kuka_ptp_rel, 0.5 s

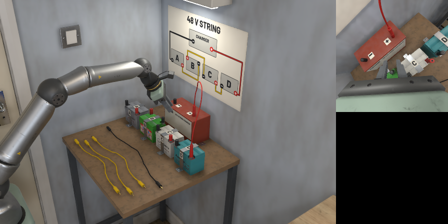R joints 4 37 11 60 -19 55 46, 767 -14 971, 49 -13 -86, -54 -82 -18, 24. Torso joints 333. Camera -4 -1161 1722, 48 73 -49, 83 -56 -1

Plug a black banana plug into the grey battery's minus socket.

PTP_REL {A1 0.05, A2 -0.94, A3 2.09, A4 1.69, A5 10.01, A6 8.60, A7 10.72}
GRIP(32.0)
